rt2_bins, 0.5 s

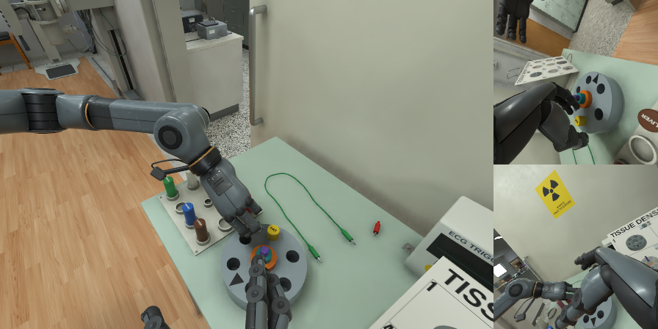R 491 -121 280, 11 95 -29, 99 -9 11, 96, tips 17 -13 122, 29 106 123, 6 107 125, -18 107 121. L 610 66 117, 46 3 -89, -6 100 1, 47, tips 17 -15 123, 26 -78 124, 6 -78 125, -13 -40 66. Base. Camera 489 -230 554, 29 68 -67, 91 -41 -2

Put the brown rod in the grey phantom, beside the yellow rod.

0 128 128 128 128 128 128 0 128 128 128 128 128 128 128 128 128 128 128 128 92 151 129 129 125 62 129 128 128 128 128 128 128 128 128 128 128 128 129 128 128 128
